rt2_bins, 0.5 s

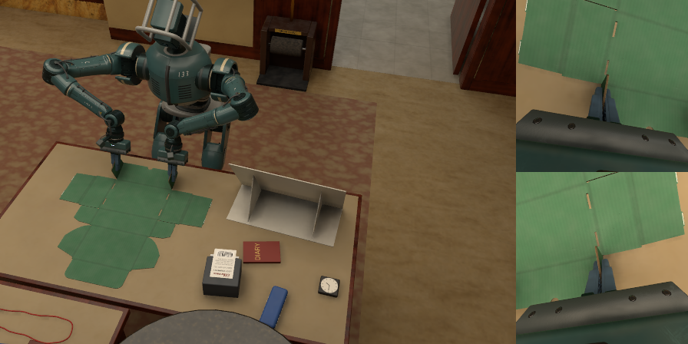R 440 -135 56, 36 1 -93, 3 -100 0, 2. L 434 106 55, 36 0 -93, 3 -100 1, 2. Base. Camera 1647 741 1470, -68 -16 -72, -25 97 2

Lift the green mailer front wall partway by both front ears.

0 138 124 131 127 200 128 255 138 124 131 126 199 130 255 128 128 128
